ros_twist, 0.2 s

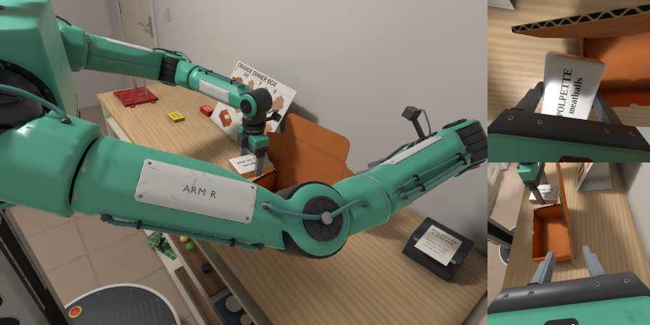R 750 -245 1061, -22 67 -71, 96 29 -1, 51. L 578 37 940, -1 1 -100, 5 -100 -1, 85. Base. Camera 209 -625 1474, 38 73 -57, 90 -43 5

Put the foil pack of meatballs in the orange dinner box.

right_twist: {linear: {x: 0.000, y: -0.002, z: 0.000}, angular: {x: 0.00, y: 0.00, z: 0.00}}
right_gripper: {position: 0.051}
left_twist: {linear: {x: 0.092, y: -0.218, z: -0.012}, angular: {x: -0.02, y: 0.01, z: 0.55}}
left_gripper: {position: 0.082}
cmd_vel: {linear: {x: 0.000, y: 0.000}, angular: {z: 0.00}}
